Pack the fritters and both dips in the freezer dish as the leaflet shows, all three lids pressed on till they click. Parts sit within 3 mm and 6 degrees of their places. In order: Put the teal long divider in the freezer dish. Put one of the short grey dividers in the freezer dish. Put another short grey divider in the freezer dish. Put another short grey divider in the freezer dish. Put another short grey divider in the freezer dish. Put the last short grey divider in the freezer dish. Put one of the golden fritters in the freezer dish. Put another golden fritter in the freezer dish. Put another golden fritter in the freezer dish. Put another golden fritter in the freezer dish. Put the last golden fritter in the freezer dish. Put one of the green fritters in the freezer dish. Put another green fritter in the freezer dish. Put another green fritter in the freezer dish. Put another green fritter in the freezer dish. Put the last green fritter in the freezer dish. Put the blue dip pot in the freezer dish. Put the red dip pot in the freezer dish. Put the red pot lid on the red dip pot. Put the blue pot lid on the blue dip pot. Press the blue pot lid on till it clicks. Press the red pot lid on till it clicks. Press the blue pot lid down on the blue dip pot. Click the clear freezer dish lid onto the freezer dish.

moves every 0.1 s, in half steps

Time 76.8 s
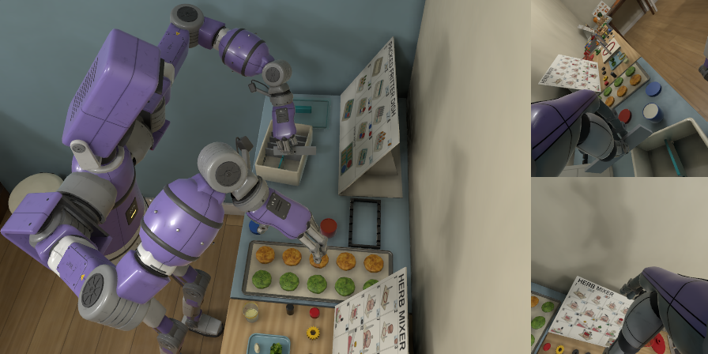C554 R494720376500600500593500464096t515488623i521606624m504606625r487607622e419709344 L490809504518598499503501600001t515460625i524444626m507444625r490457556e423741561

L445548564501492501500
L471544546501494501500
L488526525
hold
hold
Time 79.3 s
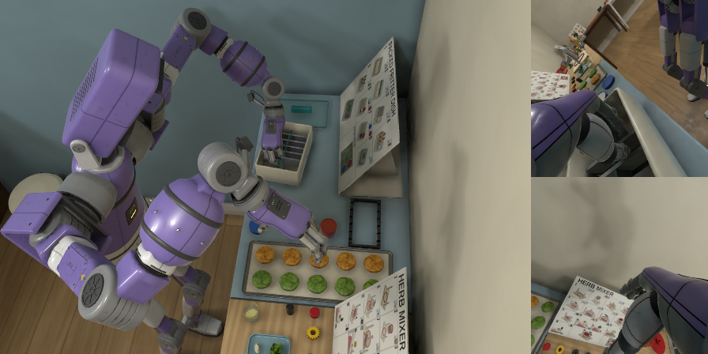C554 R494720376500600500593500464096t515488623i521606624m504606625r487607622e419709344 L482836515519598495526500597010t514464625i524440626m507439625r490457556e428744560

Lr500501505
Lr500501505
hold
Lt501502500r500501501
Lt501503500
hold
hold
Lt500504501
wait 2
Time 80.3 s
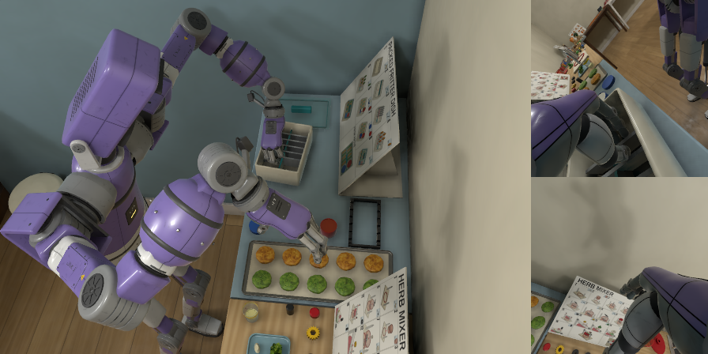C554 R494720376500600500593500464096t515488623i521606624m504606625r487607622e419709344 L482836515519598495526500597011t515466624i524440626m507440625r490459561e428744560

L500470503t500504501
L501438499500498500500
L502414482501490504500t500501500
L504406461502478511500t500498500r500500502e469490507
L507410439502466517500r500500503
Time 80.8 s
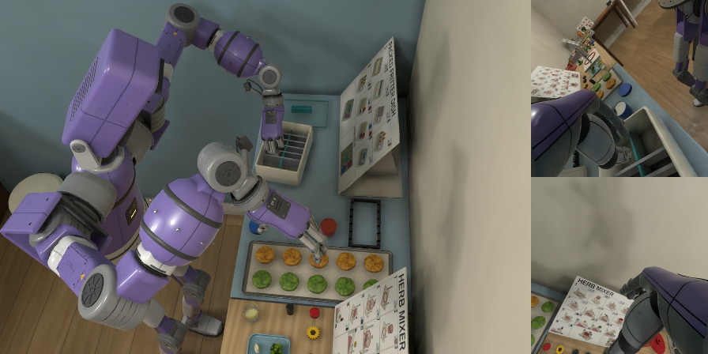C554 R494720376500600500593500464096t515488623i521606624m504606625r487607622e419709344 L483818510515599498515500599013t515468625i524440626m507440625r490459563e422741562

L510414423501458521500r500500504
L510420417499456523500
L510428423498460521500
L506454451498474513500
hold
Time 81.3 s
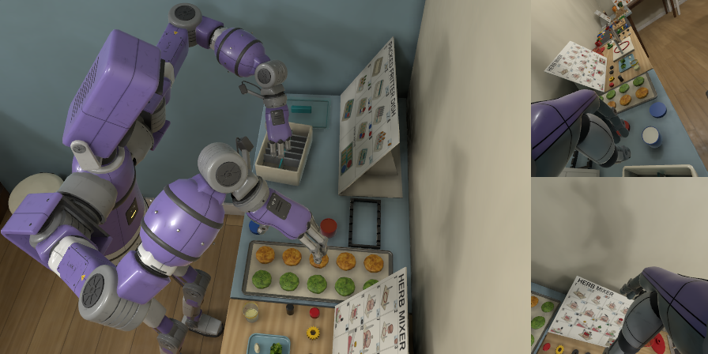C554 R494720376500600500593500464096t515488623i521606624m504606625r487607622e419709344 L484802494500600500486500599012t515467625i524440626m507440625r490459566e425741561

hold
hold
hold
B500500501
B500502510
B500504526
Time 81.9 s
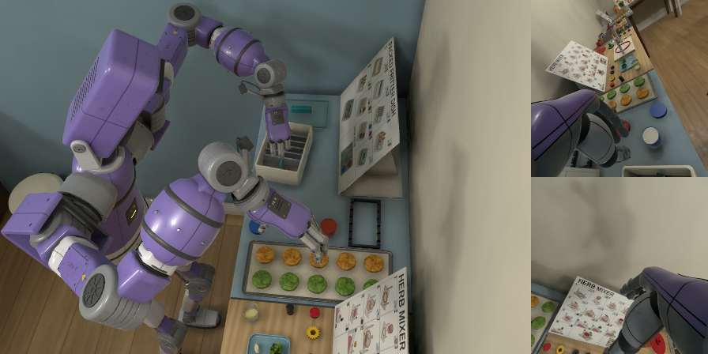C554 R494720377500600500594500465096t515488623i521606624m504606625r487607622e420709345 L484802495500600500484500599012t515467625i524440626m507440625r490459566e424741561

B499507544
B499510558
B499511564
B499511567
B499510560
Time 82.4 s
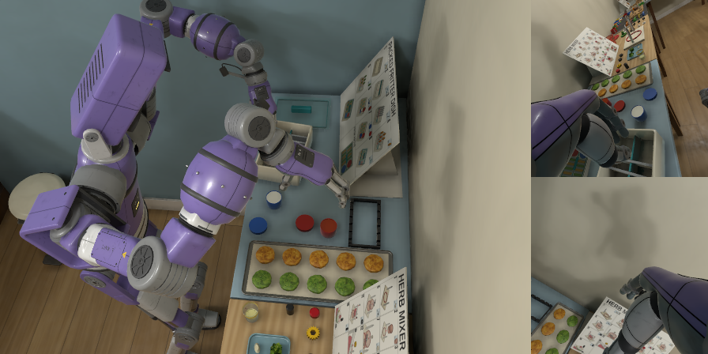C554 R506720406500600500599500484096t515488623i521606624m504606625r487607622e440709359 L473802519500600500465500594012t515467625i524440626m507440625r490459566e401741572

B500508549
B500506534
hold
hold
hold
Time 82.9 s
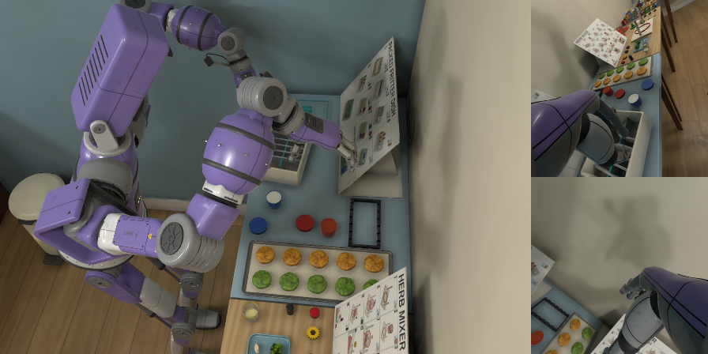C554 R510720422500600499600500494096t515488623i521606624m504606625r487607622e449709368 L465802531500600500456500590012t515467625i524440626m507440625r490459566e388741576

hold
hold
hold
Lt500501500i500498500
Lt499510502i499487503m499507494
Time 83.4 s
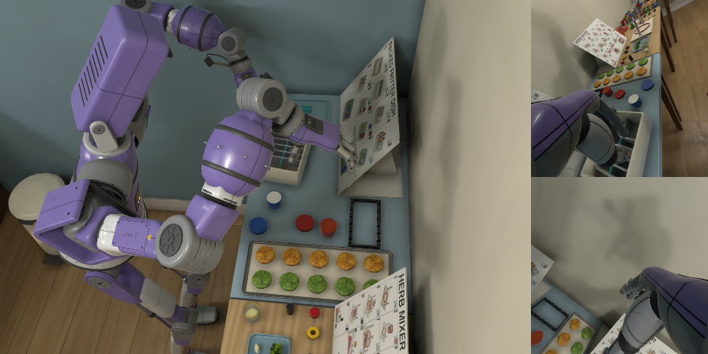C554 R510720421500600500600500494096t515488623i521606624m504606625r487607622e449709368 L465802530500600500456500590012t515467625i524439626m507440625r490459566e389741576

Lt499526502i496471502m498518476
Lt500538499i493463498m499515461
Lt501534496i495470495m500506461
Li495484496m501500478
Lm501500492
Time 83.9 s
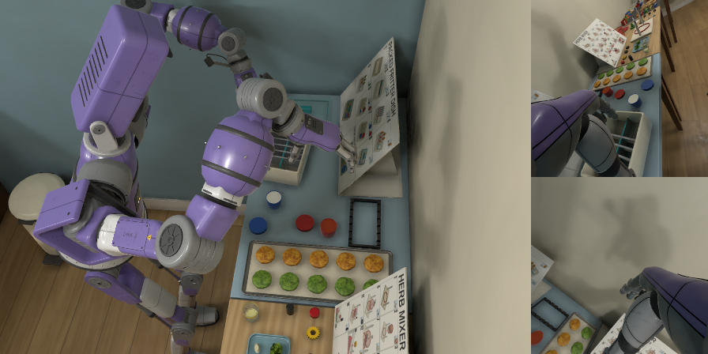C554 R510720421500600500600500494096t515488623i521606624m504606625r487607622e449709368 L465802530500600500456500590068t515509624i517396624m505457578r490459566e389741576

Lm501500496
hold
Lm500499498
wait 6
Ri501500500r500492501
Ri502500500m501500500r500462496
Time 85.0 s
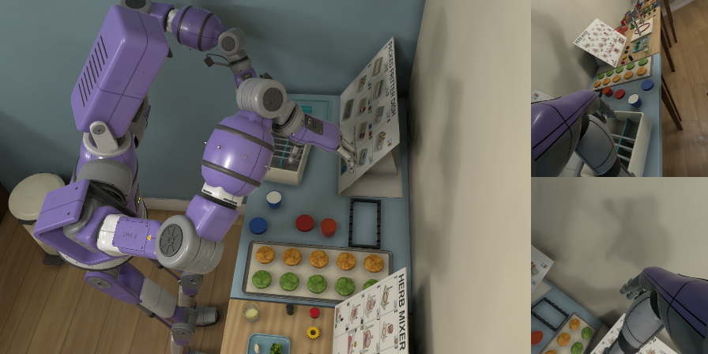C554 R510720421500600500600500494096t515488623i521606624m504606625r488605622e449709368 L465802530500600500456500590072t515512623i515395624m506456574r490459566e389741576

Rm502500500r502438471
Ri502500500m502500500r502449450
Rr503476456
Rr501496475
hold
